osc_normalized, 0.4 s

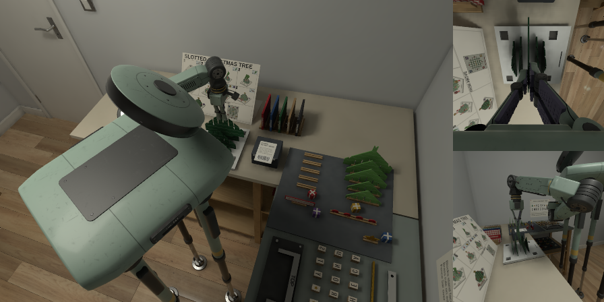R 497 190 198, 0 0 -100, -91 -42 0, 2. Base. Camera -106 -533 1097, 41 49 -77, 70 -71 -9

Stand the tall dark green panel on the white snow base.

[-0.052, 0.093, -0.241, -0.007, -0.004, 0.012, 1.00, 0.000, 0.000, 0.000]
